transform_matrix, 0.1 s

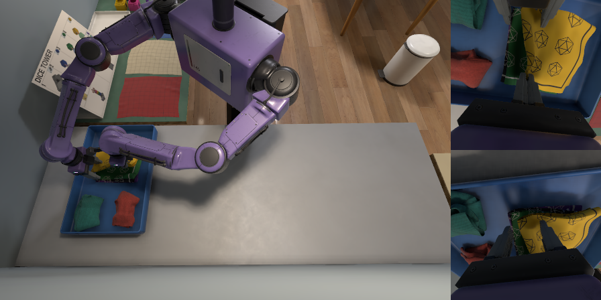R 628 -190 846, -11 9 -99, -68 -74 0, 57. L 535 -113 869, 15 -17 -97, -76 -65 0, 4. Base. Camera 519 434 1757, -30 -29 -91, -67 75 -1
right matrix: 0.728 -0.678 -0.106 0.628 -0.671 -0.735 0.095 -0.190 -0.142 0.002 -0.990 0.846; gripper: 0.057
left matrix: 0.636 -0.757 0.148 0.535 -0.739 -0.653 -0.167 -0.113 0.223 -0.004 -0.975 0.869; gripper: 0.004
base: 0.000 0.000 0.000

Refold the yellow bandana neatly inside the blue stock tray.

right matrix: 0.734 -0.671 -0.107 0.627 -0.665 -0.741 0.093 -0.189 -0.141 0.002 -0.990 0.831
left matrix: 0.637 -0.757 0.147 0.535 -0.738 -0.654 -0.166 -0.113 0.222 -0.003 -0.975 0.869; gripper: 0.000
